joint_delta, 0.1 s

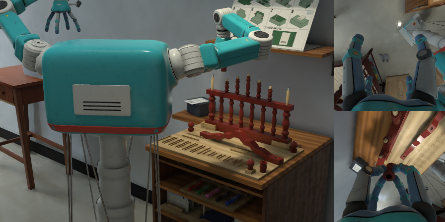R joints 70 73 -47 92 88 -101 -91, 501 -403 349, 14 -4 -99, -56 82 -11, 21, tips 0 -17 123, 17 0 123, 0 18 123, -17 0 123. L joints 105 70 -65 87 -67 115 -44, 439 312 505, 0 0 -100, 0 -100 0, 126, tips 0 73 123, 73 0 123, 0 -73 123, -73 0 123. Torso joints 497. Base. Camera -1501 -368 746, 95 11 -30, 11 -99 -1

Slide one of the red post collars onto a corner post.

R542408473391456502447486t500513494i481500490m500481490r519500490 B500500500
